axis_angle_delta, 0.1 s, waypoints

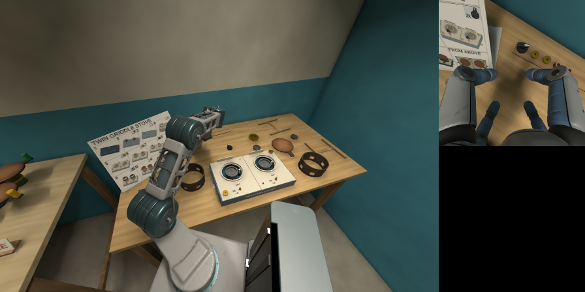R 257 -601 121, 44 -25 -86, -86 -39 -33, 78, tips 0 -49 157, 49 0 157, 0 48 157, -49 0 157. Base. Head -77 42. Camera -42 82 724, 17 -72 -67, -97 -22 0

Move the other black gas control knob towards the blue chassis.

position: 1.6 -3.6 -0.1; rotation: -0.17 0.76 0.63 1.1; gripper: 7.9; thumb: 0.0 -0.1 0.0; index: 0.0 0.0 0.0; middle: 0.0 0.0 0.0; ring: -0.1 0.0 0.0
base: 0.0 0.0 0.1
